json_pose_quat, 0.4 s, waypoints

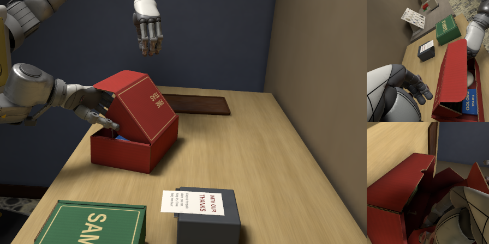R 622 -117 111, 87 0 -49, 2 100 4, 0, tips 18 46 132, 22 60 134, 6 59 133, -11 58 131. L 589 138 261, 3 4 -100, -62 79 1, 53, tips 13 -16 134, 25 -86 135, 7 -86 135, -11 -86 131. Base. Camera 1029 -963 473, -25 90 -35, 96 29 6
{"right": {"position": [0.622, -0.117, 0.111], "rotation": [0.503, 0.020, 0.864, 0.014], "gripper": 0.000, "thumb": [0.018, 0.046, 0.132], "index": [0.022, 0.060, 0.134], "middle": [0.006, 0.059, 0.133], "ring": [-0.011, 0.058, 0.131]}, "left": {"position": [0.589, 0.138, 0.261], "rotation": [0.018, -0.325, 0.945, 0.014], "gripper": 0.053, "thumb": [0.013, -0.016, 0.134], "index": [0.025, -0.086, 0.135], "middle": [0.007, -0.086, 0.135], "ring": [-0.011, -0.086, 0.131]}, "base": [0.000, 0.000, 0.000]}

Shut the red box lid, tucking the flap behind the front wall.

{"right": {"position": [0.623, -0.118, 0.109], "rotation": [0.500, 0.021, 0.865, 0.014], "thumb": [0.015, 0.076, 0.115], "index": [0.021, 0.039, 0.124], "middle": [0.006, 0.049, 0.128], "ring": [-0.011, 0.055, 0.130]}, "left": {"position": [0.579, 0.087, 0.252], "rotation": [0.059, -0.475, 0.877, -0.041], "gripper": 0.059, "thumb": [0.013, -0.014, 0.134], "index": [0.025, -0.088, 0.135], "middle": [0.007, -0.088, 0.135], "ring": [-0.011, -0.089, 0.131]}}
